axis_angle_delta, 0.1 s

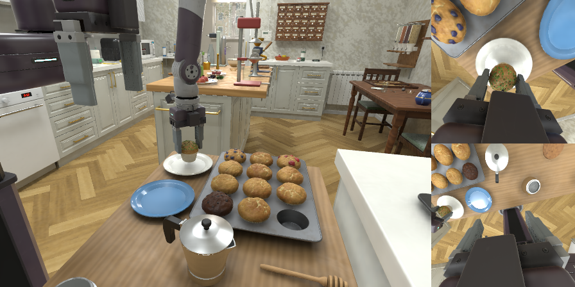R 281 57 304, 0 0 -100, 0 -100 0, 94. L 255 387 71, 0 0 -100, -67 -75 0, 59. Camera 526 -238 370, -26 88 -39, 96 29 1

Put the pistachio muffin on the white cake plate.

right position: 0.0 0.0 0.0; rotation: 0.79 -0.61 -0.12 0.1
left position: 0.0 0.0 -1.0; gripper: 5.8
